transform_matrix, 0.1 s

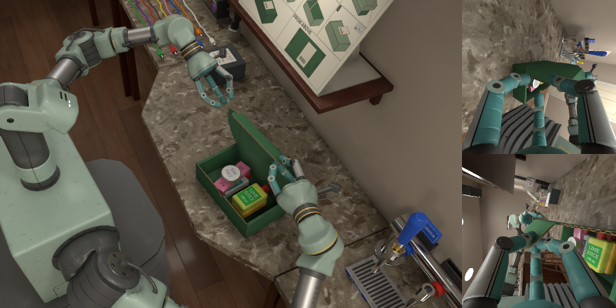R 534 -112 227, 30 95 -12, -33 -2 -94, 3, tips 0 -13 148, -4 5 141, -9 -2 146. L 561 191 181, 19 -79 -58, 60 -38 71, 33, tips 0 25 146, 21 -13 147, -21 -12 146. Base. Camera 18 -571 1075, 39 50 -77, 84 -54 7
right matrix: 0.897 -0.327 0.298 0.534 -0.320 -0.016 0.947 -0.112 -0.305 -0.945 -0.119 0.227; gripper: 0.003; thumb: 0.000 -0.013 0.148; index: -0.004 0.005 0.141; middle: -0.009 -0.002 0.146
left matrix: 0.780 0.596 0.191 0.561 0.481 -0.375 -0.793 0.191 -0.401 0.710 -0.579 0.181; gripper: 0.033; thumb: 0.000 0.025 0.146; index: 0.021 -0.013 0.147; middle: -0.021 -0.012 0.146
base: 0.000 0.000 0.000

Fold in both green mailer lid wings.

right matrix: 0.892 -0.339 0.299 0.534 -0.323 -0.014 0.946 -0.112 -0.317 -0.941 -0.122 0.225; gripper: 0.000; thumb: 0.000 -0.009 0.146; index: -0.007 0.003 0.139; middle: -0.004 -0.004 0.144
left matrix: 0.777 0.606 0.173 0.564 0.473 -0.379 -0.796 0.185 -0.416 0.700 -0.581 0.179; gripper: 0.034; thumb: 0.000 0.025 0.147; index: 0.022 -0.013 0.147
